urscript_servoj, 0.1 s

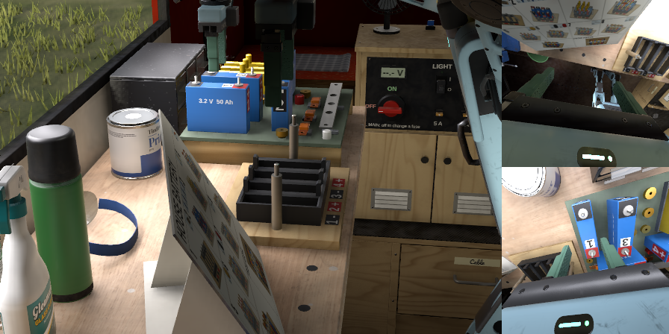R joints 122 32 -97 72 102 -94 40, 586 -232 213, 0 1 -100, -2 -100 -1, 56. L joints 3 126 36 111 -51 92 -142, 376 339 346, 0 0 -100, 0 -100 0, 110. Torso joints 468. Base. Camera 228 1389 669, 16 -91 -39, -99 -17 -2
servoj([2.1311, 0.5640, -1.6934, 1.2545, 1.7723, -1.6351, 0.7033]) # right
rq_move(126) # right
servoj([0.0561, 2.2069, 0.6358, 1.9339, -0.8948, 1.6012, -2.4775]) # left
rq_move(0) # left
set_torso([0.468])
set_base([0.000, 0.000, 0.0000])

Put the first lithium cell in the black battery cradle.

servoj([2.1127, 0.5554, -1.6959, 1.2232, 1.7544, -1.6181, 0.6788]) # right
